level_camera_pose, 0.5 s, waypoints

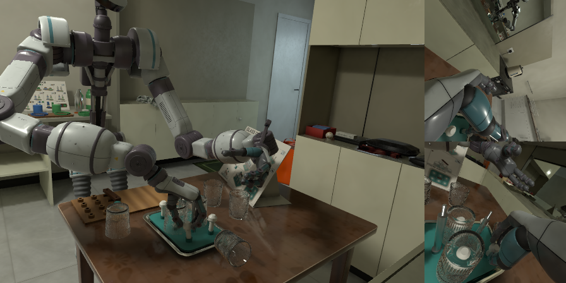R -47 489 878, 13 99 3, 99 -12 -6, 23, tips 22 35 153, 34 78 155, 9 80 155. L 99 302 914, -84 -1 -54, -50 -38 78, 102, tips 22 3 153, 33 -119 155, 9 -119 154. Base. Camera 572, 2 24 97, 100 -7 0
R488622469513599503599488494023t500500500i500500500m500500500 L525576479416499446450462578102t500500500i500500500m500500500 B500500500

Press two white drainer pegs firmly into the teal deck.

R488622469513599503599488494005t502521494i498487496m499487496 L525575479416499446450462578102
